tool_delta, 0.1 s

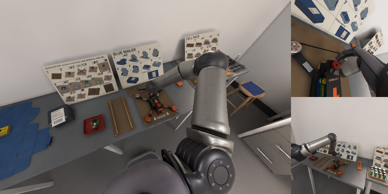R 50 592 456, 0 100 0, 28 0 96, 31, tips 13 17 105, 20 61 106, 5 61 105, -8 34 55. Base. Head -22 55. Camera 664, 0 82 57, 100 0 0

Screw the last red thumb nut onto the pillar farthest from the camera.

R501497501500500421499t500500500m500500500r500500500 B500500500
